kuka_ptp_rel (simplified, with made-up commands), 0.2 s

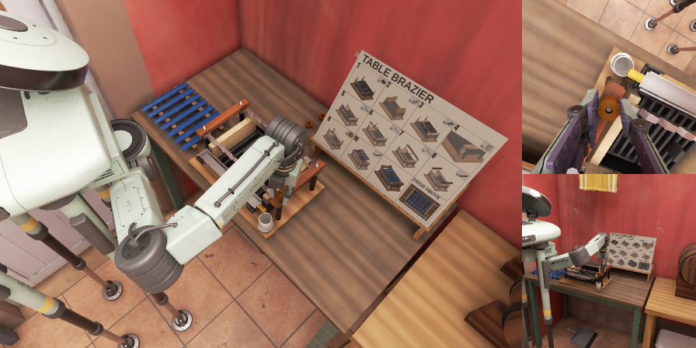R joints 99 112 -74 119 117 -92 161, 550 -218 169, 0 -1 -100, -67 74 0, 26. Torso joints 620. Base. Camera 281 -621 1022, 25 48 -84, 89 -46 0

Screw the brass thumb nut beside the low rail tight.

PTP_REL {A1 -1.20, A2 -3.82, A3 2.03, A4 0.02, A5 -2.22, A6 -3.62, A7 -11.51}
GRIP(40.6)
